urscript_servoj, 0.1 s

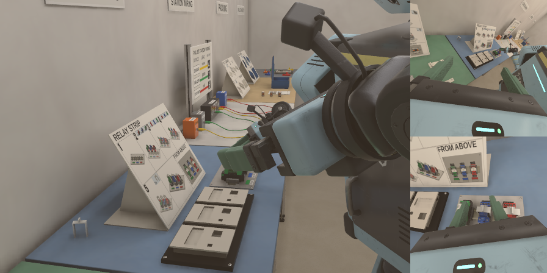R joints -30 19 80 104 -97 70 -45, 113 -701 101, 78 -20 -60, -26 -96 -2, 48. L joints 65 49 -19 110 -60 76 -11, 416 179 425, 9 -94 -34, -94 -19 29, 110. Torso joints 506. Base. Camera 607 549 542, -28 -92 -28, -95 30 -3
servoj([-0.5166, 0.3321, 1.4026, 1.8112, -1.6917, 1.2143, -0.7937]) # right
rq_move(143) # right
servoj([1.1306, 0.8551, -0.3320, 1.9217, -1.0558, 1.3333, -0.1955]) # left
rq_move(0) # left
set_torso([0.506])
set_base([0.000, 0.000, 0.0000])

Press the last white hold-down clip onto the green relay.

servoj([-0.5168, 0.3658, 1.3529, 1.9242, -1.7940, 1.2167, -0.5574]) # right
servoj([1.1350, 0.8545, -0.3321, 1.9218, -1.0558, 1.3337, -0.1934]) # left
